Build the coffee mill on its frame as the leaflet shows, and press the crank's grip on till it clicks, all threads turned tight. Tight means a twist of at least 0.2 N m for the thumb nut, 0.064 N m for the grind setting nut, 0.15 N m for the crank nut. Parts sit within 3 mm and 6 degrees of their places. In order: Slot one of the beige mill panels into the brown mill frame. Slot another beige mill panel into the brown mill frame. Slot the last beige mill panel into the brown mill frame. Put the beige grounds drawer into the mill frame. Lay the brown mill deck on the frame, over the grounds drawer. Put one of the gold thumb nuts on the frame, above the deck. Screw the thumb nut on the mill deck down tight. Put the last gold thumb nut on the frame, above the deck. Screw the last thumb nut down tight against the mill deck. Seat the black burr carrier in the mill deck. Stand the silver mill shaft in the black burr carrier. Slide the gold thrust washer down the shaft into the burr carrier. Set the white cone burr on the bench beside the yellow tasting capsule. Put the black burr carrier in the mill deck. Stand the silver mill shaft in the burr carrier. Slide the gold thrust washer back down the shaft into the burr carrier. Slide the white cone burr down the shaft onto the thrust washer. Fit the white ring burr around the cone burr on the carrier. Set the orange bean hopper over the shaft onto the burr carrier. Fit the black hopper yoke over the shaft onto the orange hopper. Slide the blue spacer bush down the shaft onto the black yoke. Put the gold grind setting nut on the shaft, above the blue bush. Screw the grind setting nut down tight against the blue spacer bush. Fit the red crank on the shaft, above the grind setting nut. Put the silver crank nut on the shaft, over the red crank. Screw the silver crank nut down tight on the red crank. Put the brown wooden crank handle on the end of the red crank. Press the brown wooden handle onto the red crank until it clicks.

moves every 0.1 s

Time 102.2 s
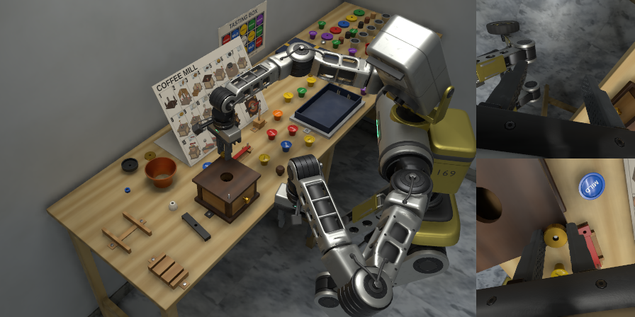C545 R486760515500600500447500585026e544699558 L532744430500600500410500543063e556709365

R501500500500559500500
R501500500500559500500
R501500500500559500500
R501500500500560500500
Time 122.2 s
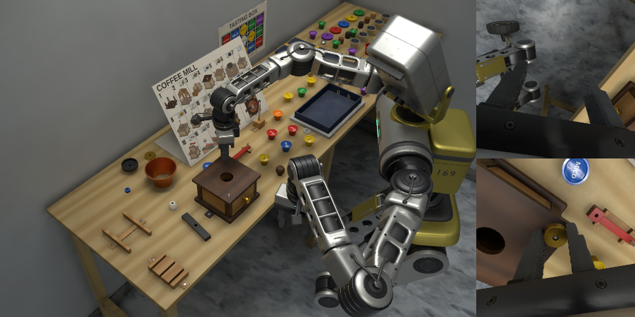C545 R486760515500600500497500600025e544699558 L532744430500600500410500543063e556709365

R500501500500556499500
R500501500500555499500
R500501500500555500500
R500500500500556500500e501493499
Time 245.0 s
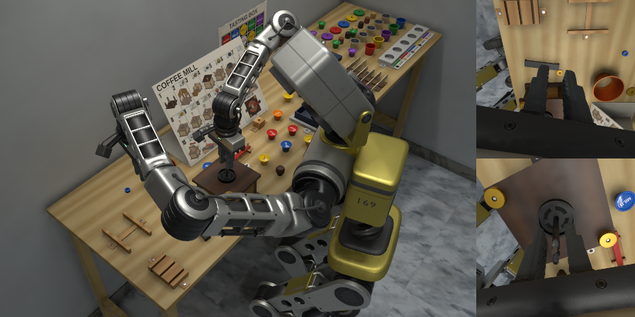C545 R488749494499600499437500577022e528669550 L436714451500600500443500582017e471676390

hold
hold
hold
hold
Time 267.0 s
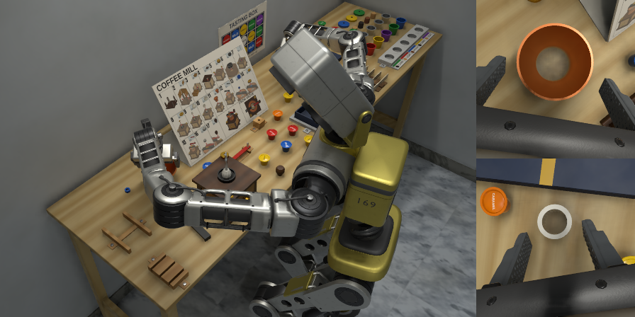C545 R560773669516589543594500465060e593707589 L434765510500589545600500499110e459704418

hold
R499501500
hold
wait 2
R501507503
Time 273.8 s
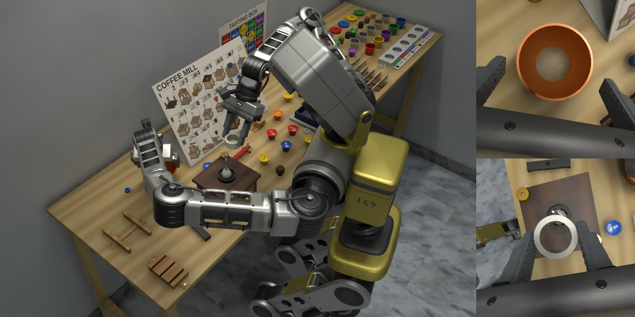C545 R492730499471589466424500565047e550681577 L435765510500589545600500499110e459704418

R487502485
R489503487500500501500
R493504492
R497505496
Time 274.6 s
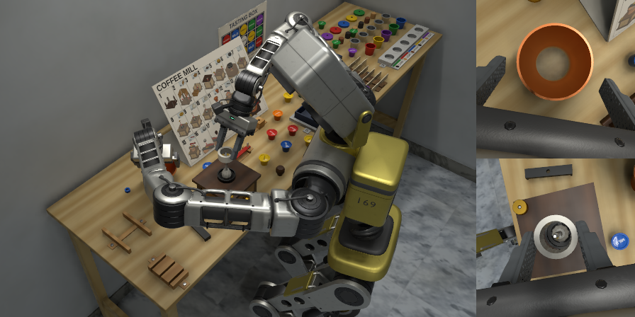C545 R487740494470589466424500565047e542683574 L434765510500589545600500499110e459704418

R500533500e494510500
R500533500e493512500
R500526500
R501517500
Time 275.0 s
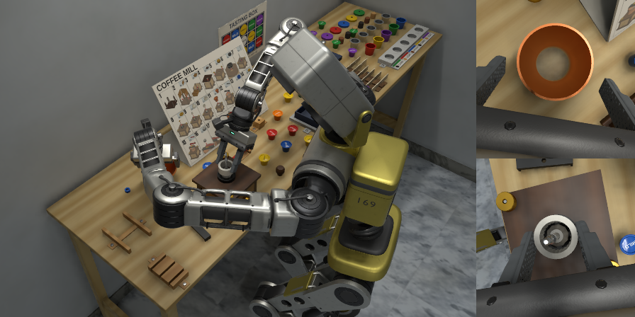C545 R487753494470589466424500565047e539687574 L434765510500589545600500499110e459704418

R501509500
hold
hold
hold
R499502500
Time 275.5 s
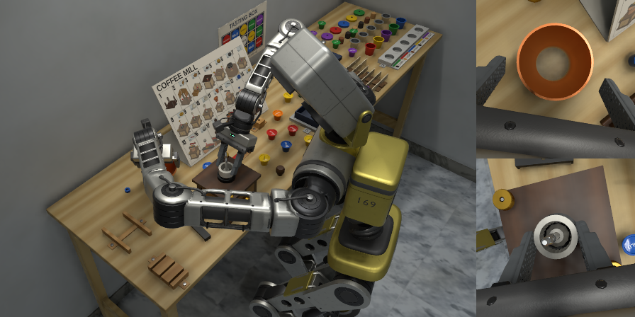C545 R487754494470589466424500565047e539688574 L434765510500589545600500499110e459704418

R499506500
R500508500500500499500
R501508500
R500505499
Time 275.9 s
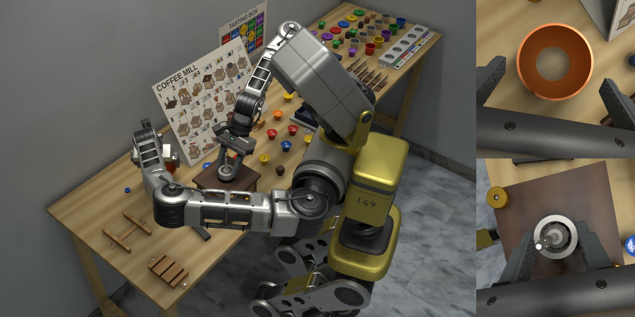C545 R487757494471589466424500565047e538690574 L434765510500589545600500499110e459704418

hold
R500500500
hold
R500500500500500500510
R500500500
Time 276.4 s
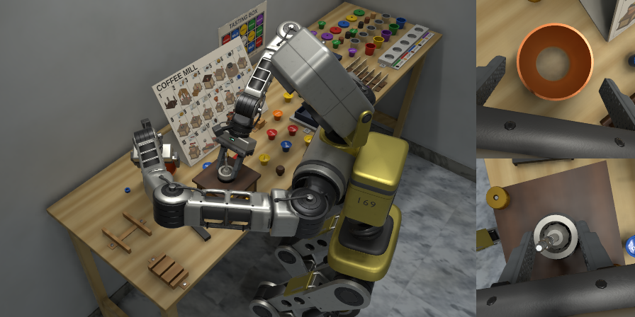C545 R487758494471589466424500565057e537690574 L434765510500589545600500499110e459704418

hold
hold
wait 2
R500491500 L500507503
R500481500 L500515507
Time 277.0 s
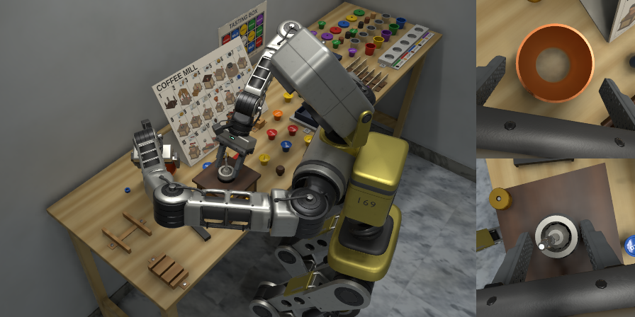C545 R487755494471589466424500565057e538690574 L434767511501589545600500499110e459705419

R500472500 L500519509
R500467500 L500519510
R500465500e508483499 L500515508
R500465501e508483498 L501511506
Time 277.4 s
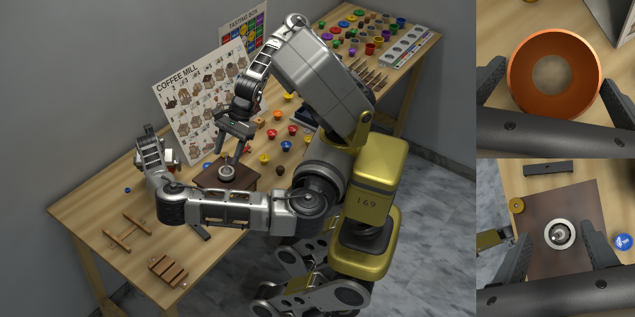C545 R487740494471589466424500565057e541684573 L434774515501589545600500499110e459709424

R500466501e508486499
R500469502 L500502501500500501460
R503475508500499500500 L500500500500500501460
R506480517500498500500 L500499500500500500460
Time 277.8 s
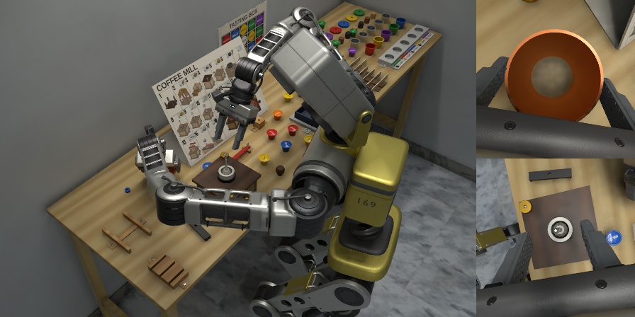C545 R488728496471589465423500564057e545679574 L435775515500589545600501499102e459710425

R509484530500497500500 L500499500500500500490
R513487541500495500500 L500500500501500500490
R517491549500494500500 L500500500500500500490
R517493552500493500500e542517520
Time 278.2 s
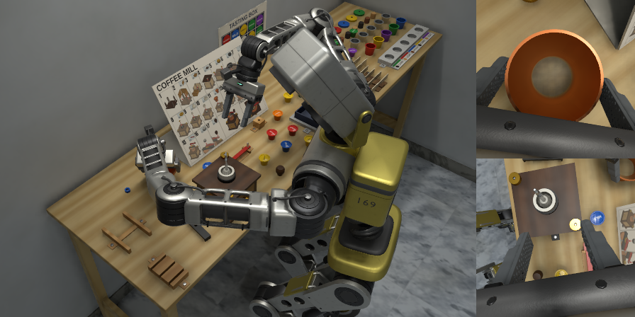C545 R495723515473589463419500558057e559684583 L435775515500589545600500499102e459710424

R517495553500493500500e542516516 L500499500500500500500
R517496553500493500500
R518497554501493499500
R517498553501493499500
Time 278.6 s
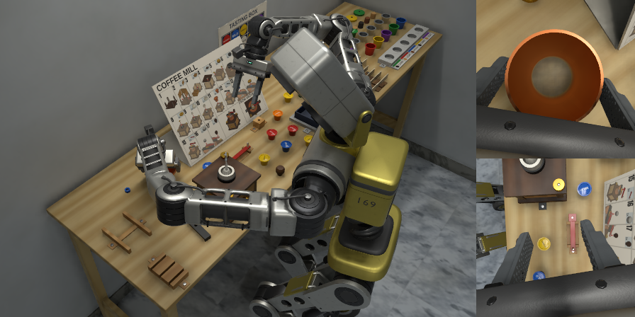C545 R503721538477589460413500549057e576692588 L435775515500589545600500499102e459710424

R516501550501494500500
R514503545500495500500
R510506533
R506508520501498499500
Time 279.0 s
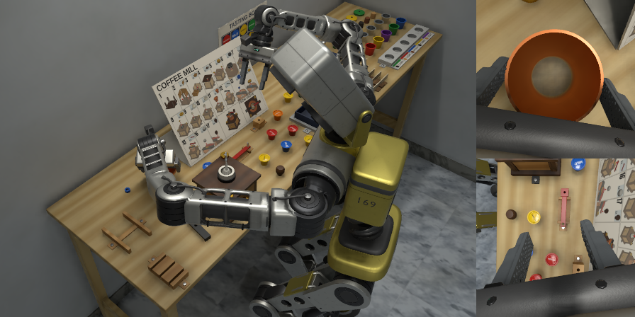C545 R508722555480589459410500544057e586697589 L435775515500589545600500499102e459710424

R502506509 L500500500
R500503503
hold
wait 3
R500499499
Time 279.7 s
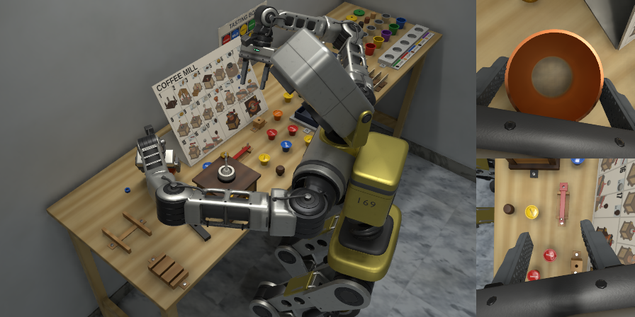C545 R509724557481589459410500543057e587698589 L435775515500589545600500499102e459710424

hold
hold
hold
L499490501
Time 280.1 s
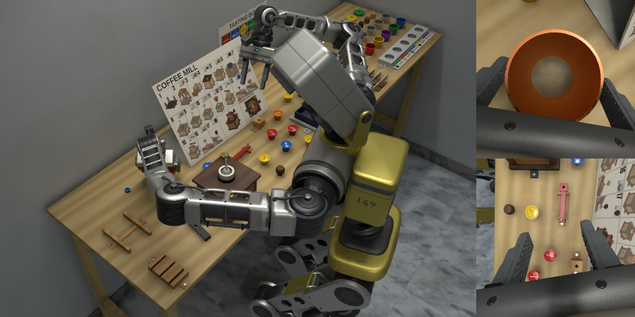C545 R509723556481589459410500543057e587698589 L435775515500589545600500499102e459710424

L499478501
L501463501e500479499
L504451500e501473496
L511446498e502470493
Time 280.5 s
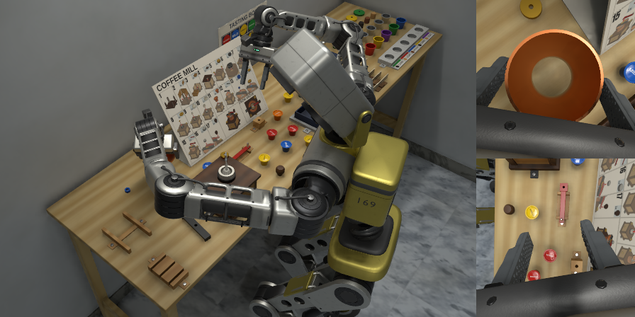C545 R509723556481589459410500543057e587698589 L436757516500589546600500499102e459702423

L520446495
L528450492
L534453489
L538458486
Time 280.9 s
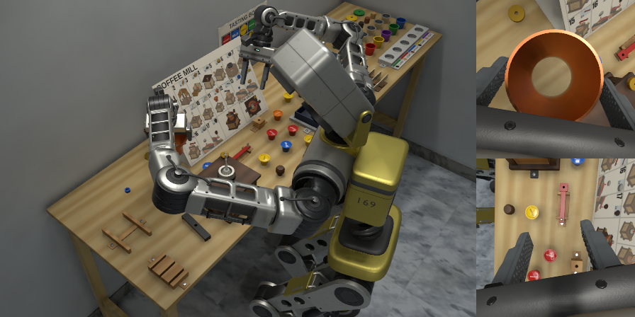C545 R509723556481589459410500543057e587698589 L449735511500589546600501499102e461689416

L541462485
L545466483
L547470482e511477481
L549475481e512479482
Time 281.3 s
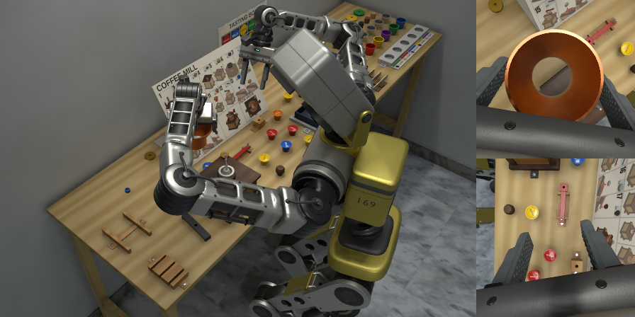C545 R509723556481589459410500543057e587698589 L468721503499589546600501500102e465679408

L549481481e511483483
L544491482e509488486
L536500485e506492490
L524509491
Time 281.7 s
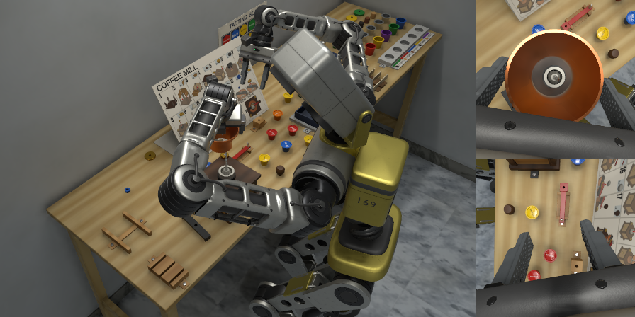C545 R509723556481589459410500543057e587698589 L486718496499589546600501499102e469673401

L514513496
L506510498
hold
hold
hold
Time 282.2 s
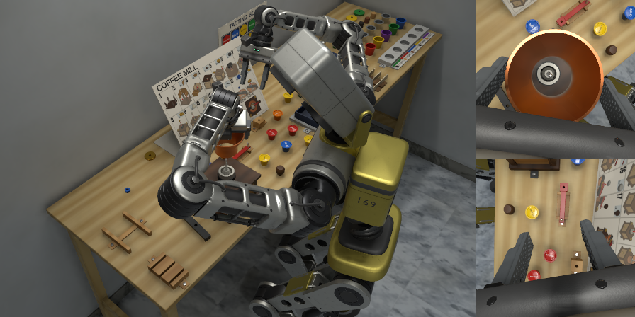C545 R509723556481589459410500543057e587698589 L488722495500589545600500499102e469674401

L499503500
L499508501
L499512501
L500515500
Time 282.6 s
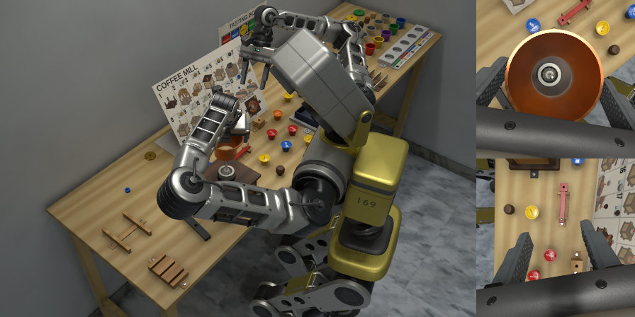C545 R509723556481589459410500543057e587698589 L488726495500589545600500499102e468675401

L501523500
L500530500
L500533500
L500532500e495510503
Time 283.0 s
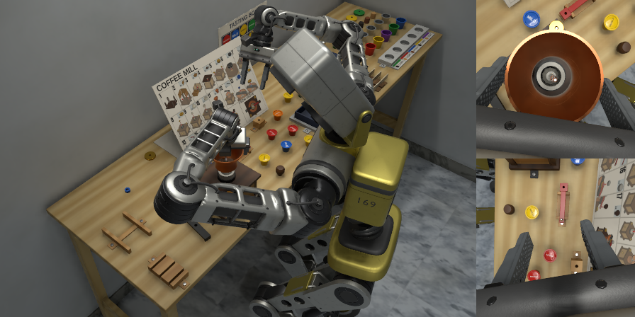C545 R509723556481589459410500543057e587698589 L488739495500589545600500499102e465679402

L501526499500500499500e497507503
L500517500
L500509500
hold
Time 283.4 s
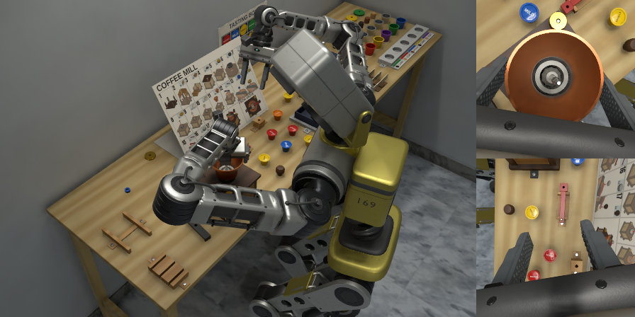C545 R509723556481589459410500543057e587698589 L488746495501589545600499499102e464682404

hold
hold
L500502499500500501500
L500504499
L500506500
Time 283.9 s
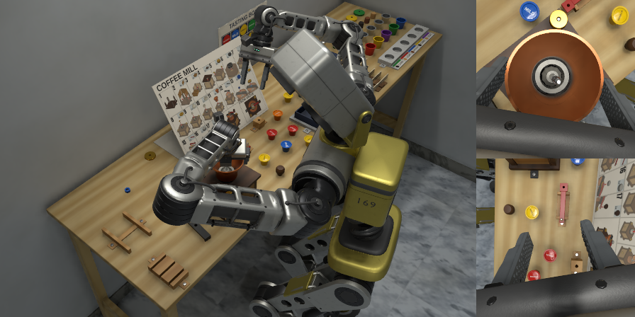C545 R509723556481589459410500543057e587698589 L488747495500589545600500499102e464682404

L500507500
L500508500
L500507499
L500504500
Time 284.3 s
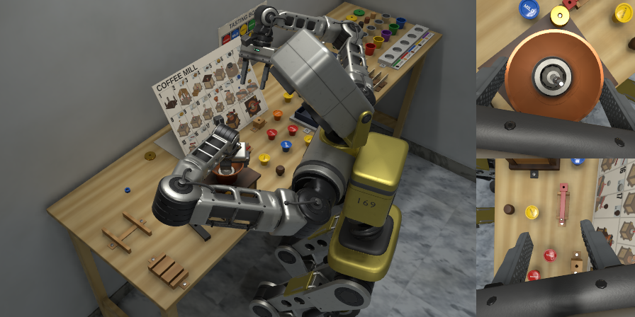C545 R509723556481589459410500543057e587698589 L488750495500589546600500499102e463684404

hold
hold
L500501500500500500510
hold
hold
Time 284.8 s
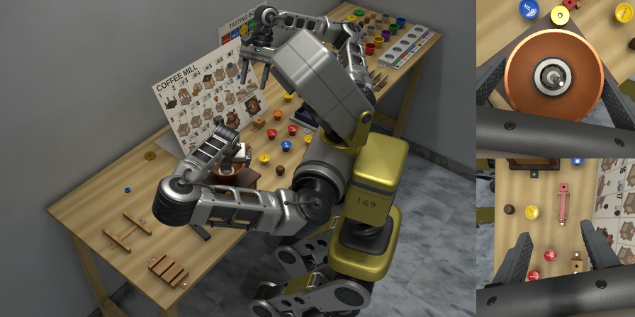C545 R509723556481589459410500543057e587698589 L488750495500589546600500499110e463684404

hold
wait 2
L500493500
L500484500
L500476500
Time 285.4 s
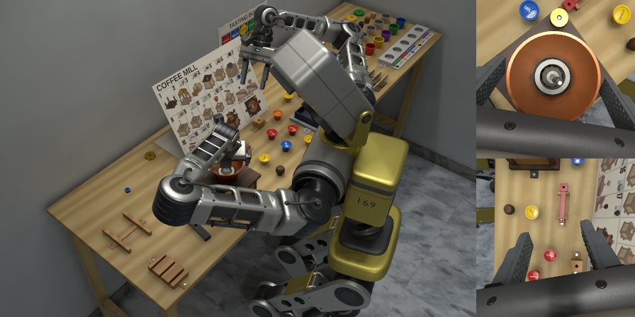C545 R509723556481589459410500543057e587698589 L488747495500589546600500499110e464683404

L500469500
L498458500e509483493
L496448499500500500460e511480492
L493443499500500500460
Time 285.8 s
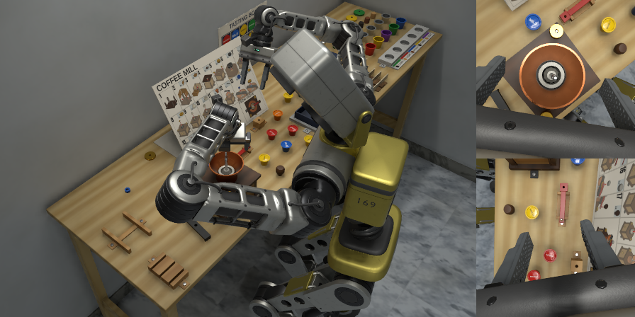C545 R509723556481589459410500543057e587698589 L487729495500589546600501499110e468676401

L489445498500500500460
L484454497500499500460
L480464495500498500464
L477479492500497500500
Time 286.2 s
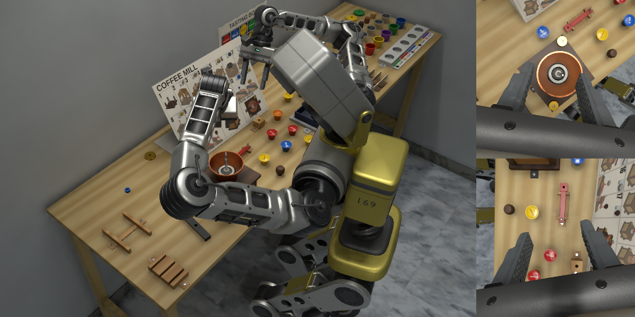C545 R509723556481589459410500543057e587698589 L480708494499589546600500501035e470672398

L475495489500495500500
L474513485500493500500
L476527481500491500500e501513479
L480539478500488500500e502515476
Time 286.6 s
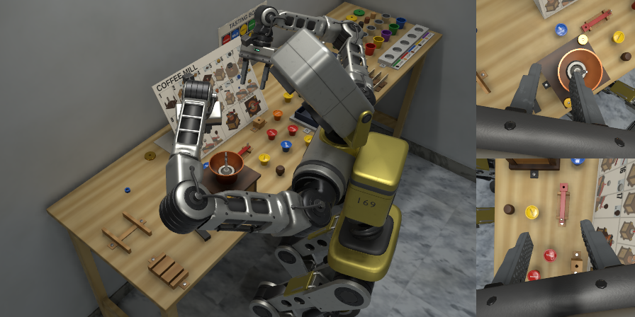C545 R509723556481589459410500543057e587698589 L469712487495589545599500511034e470676391

L484547475500486500500e502519476
L490551474500484500500e503520475
L495552474500483500500e504520478
L499552474500483500500e504520480
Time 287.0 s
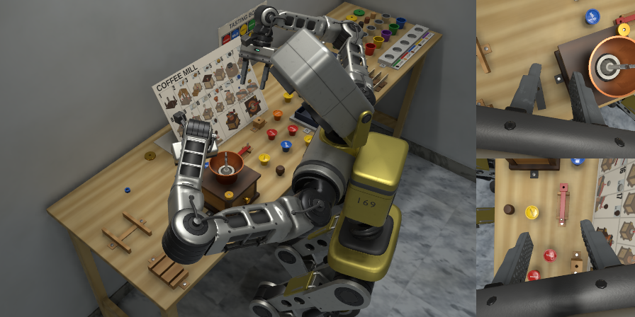C545 R509723556481589459410500543057e587698589 L464734476485589543594500534034e471685381

L502552474500484500500e504520482
L505552474500485500500
L507552476499485500500
L507551480499487500500
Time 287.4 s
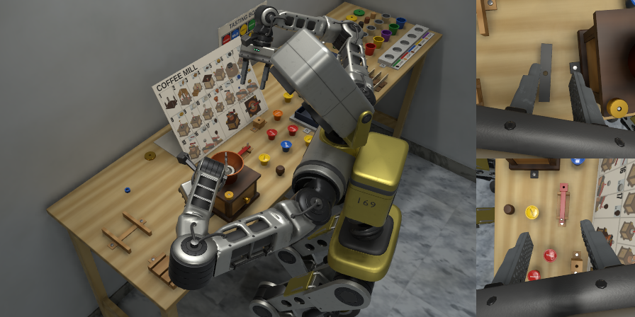C545 R509723556481589459410500543057e587698589 L466757465475589538584500555034e472694374

L505548485500489500500
L502538493500492500500e494517504
Re502497499 L499526499500496500500e493510508
L498513501e496503506
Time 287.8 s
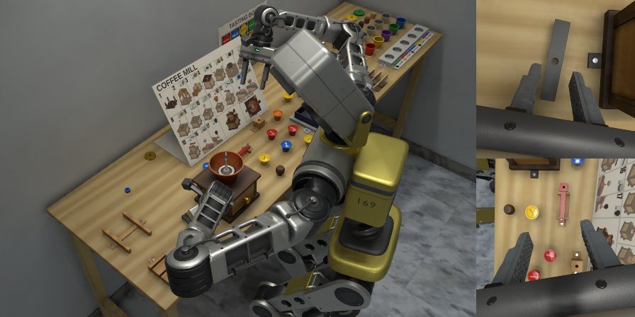C545 R509723556481589459410500543057e587698589 L467774461471589535576500565034e470702375

hold
hold
hold
L497507503500499501500
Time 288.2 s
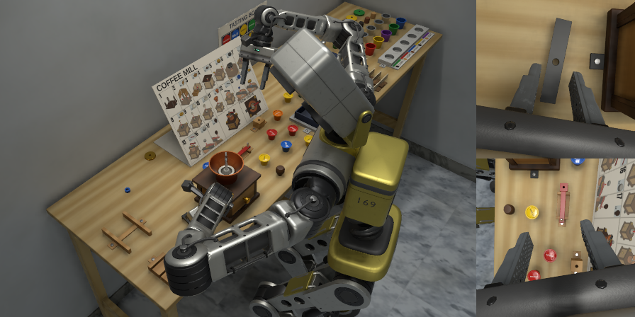C545 R509723556481589459410500543057e587697589 L467775462471589535576500565034e470702376

L495514506
R499500500 L494518507
L494519507
L495516506
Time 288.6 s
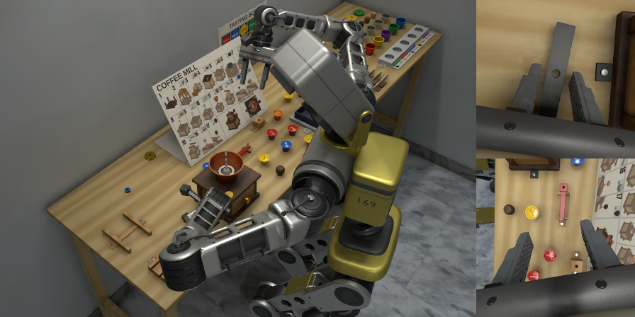C545 R509723556481589459410500543057e587697589 L464783465470589535576500565034e467706380

L497511504
L498505502
hold
hold
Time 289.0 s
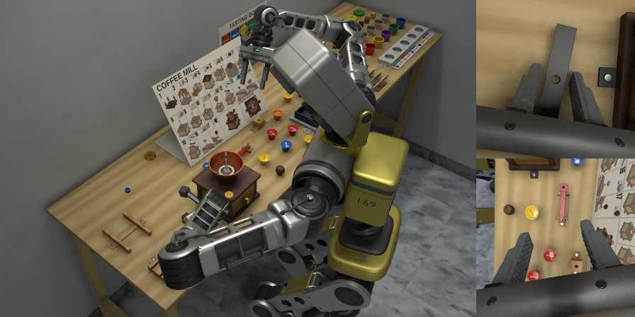C545 R509723556481589459410500543057e587697589 L464785466470589535576500565034e466707382

L500500500500500500466
hold
hold
hold
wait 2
